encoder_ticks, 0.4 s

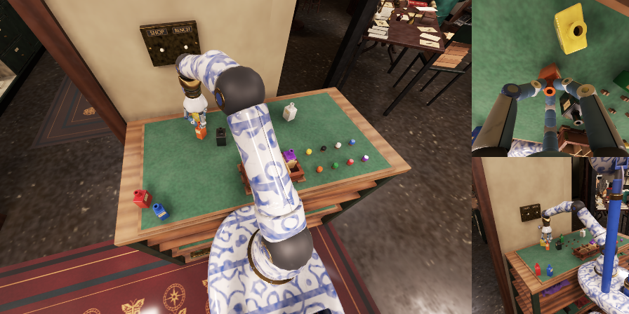R joints -10 41 7 73 -5 66 118, 605 134 94, 1 1 -100, -20 -98 -1, 13, tips 0 -15 147, 12 7 147, -12 7 147. Torso joints 524. Base. Head -15 55. Camera 10 132 661, 55 -15 -82, -26 -97 0
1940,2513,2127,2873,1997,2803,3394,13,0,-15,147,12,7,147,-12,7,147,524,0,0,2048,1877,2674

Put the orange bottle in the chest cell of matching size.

1939,2499,2126,2853,2000,2838,3392,0,0,-2,140,-3,-2,137,3,-2,137,524,0,0,2048,1878,2674
